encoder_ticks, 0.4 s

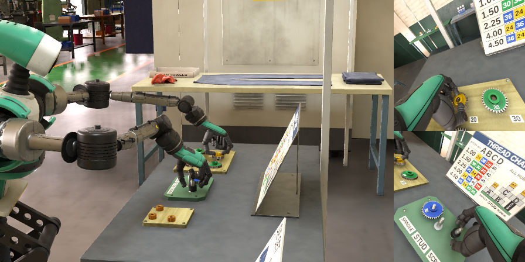R joints 104 31 -93 100 56 -65 76, 596 5 40, -2 16 -99, 100 7 -1, 35, tips 15 22 125, 24 72 126, 7 72 126, -10 40 66, -21 39 59. L joints 101 55 -92 70 85 -46 27, 710 339 24, 2 -21 -98, -100 -10 0, 9, tips 18 -30 106, 18 -64 107, 6 -43 67, -10 -40 60, -21 -39 54. Torso joints 141. Camera 497 -1736 619, 6 97 -23, 100 -7 -2
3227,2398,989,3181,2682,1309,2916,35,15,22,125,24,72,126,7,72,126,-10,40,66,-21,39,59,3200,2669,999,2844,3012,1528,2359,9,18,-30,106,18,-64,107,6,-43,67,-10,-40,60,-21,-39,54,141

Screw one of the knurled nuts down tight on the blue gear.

3269,2482,1021,3267,2745,1288,2814,35,16,22,125,24,73,126,7,72,125,-10,40,66,-22,39,59,3266,2680,1004,2891,3030,1458,2347,0,18,-38,103,19,-57,104,6,-43,63,-10,-41,57,-21,-40,52,142
